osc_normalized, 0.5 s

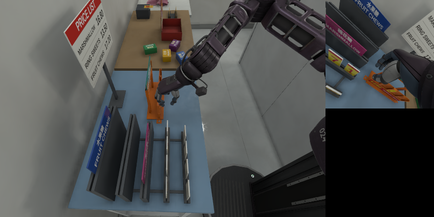R 540 -124 1043, 1 -1 -100, 99 16 1, 20, tips 12 23 104, 20 55 105, 5 55 105, -8 34 55, -18 32 50. Base. Camera 480 228 1482, 13 -59 -80, -98 -19 -2

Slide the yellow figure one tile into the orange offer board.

[-0.037, 0.229, -0.276, 0.009, 0.003, -0.004, 0.52, 0.000, 0.000, 0.000, 0.000, 0.000, 0.000, 0.000, 0.000, 0.000, 0.000, 0.000, 0.000, 0.000, 0.000, 0.000, 0.000, 0.000, 0.000]
